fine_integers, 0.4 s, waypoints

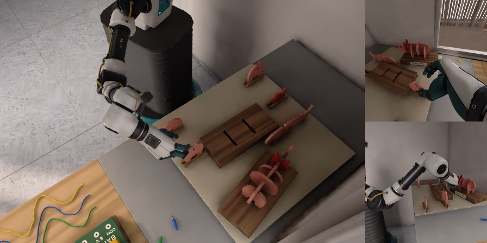R 595 -516 178, 18 60 -78, 97 -26 3, 39, tips 15 20 124, 24 74 125, 6 74 125, -10 40 66, -21 39 59. Base. Camera 878 -837 1008, -33 40 -85, 80 60 -3
59493,-51582,17769,-20980,-16250,-7593,3901,1502,2005,12445,2361,7405,12547,597,7408,12542,-1000,4036,6619,-2103,3866,5939,0,0,0

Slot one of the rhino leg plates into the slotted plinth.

61022,-50914,15463,-21081,-15556,-7618,3151,1507,2257,12447,2360,7066,12546,596,7148,12544,-1000,3935,6619,-2156,3843,5993,1,-16,0
